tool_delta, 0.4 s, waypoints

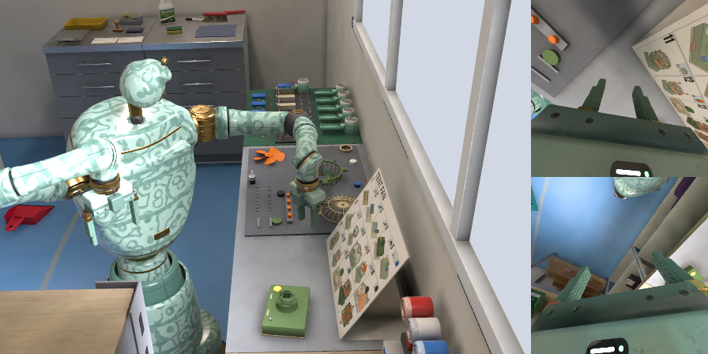R -404 836 1195, 0 100 0, 72 0 69, 110. L 94 1010 1464, 2 100 2, 60 0 -80, 48. Base. Camera 1113, -2 50 86, 100 3 0

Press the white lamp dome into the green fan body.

R500500500 L613408502501499444500 B500500500
